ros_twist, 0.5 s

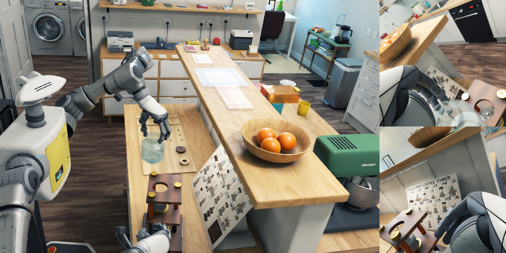R 524 -361 1090, -29 82 -50, 94 33 0, 19, tips 16 33 134, 25 69 135, 6 68 135, -11 69 131. L 499 -48 1231, 0 1 -100, -93 37 1, 48, tips 13 -17 134, 26 -81 135, 7 -82 135, -11 -47 60. Base. Camera 591 -1080 1888, 3 86 -50, 100 1 8

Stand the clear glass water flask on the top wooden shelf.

right_twist: {linear: {x: 0.000, y: 0.000, z: 0.000}, angular: {x: 0.00, y: 0.00, z: 0.00}}
right_gripper: {position: 0.019}
right_thumb: {thumb_x: 0.000, thumb_y: 0.000, thumb_z: 0.000}
right_index: {index_x: 0.000, index_y: 0.000, index_z: 0.000}
right_middle: {middle_x: 0.000, middle_y: 0.000, middle_z: 0.000}
right_ring: {ring_x: 0.000, ring_y: 0.000, ring_z: 0.000}
left_twist: {linear: {x: 0.066, y: -0.128, z: -0.014}, angular: {x: 0.00, y: 0.00, z: 0.12}}
left_gripper: {position: 0.034}
left_thumb: {thumb_x: 0.000, thumb_y: 0.000, thumb_z: 0.000}
left_index: {index_x: 0.000, index_y: 0.000, index_z: 0.000}
left_middle: {middle_x: 0.000, middle_y: 0.000, middle_z: 0.000}
left_ring: {ring_x: 0.000, ring_y: 0.000, ring_z: 0.000}
cmd_vel: {linear: {x: 0.000, y: 0.000}, angular: {z: 0.000}}
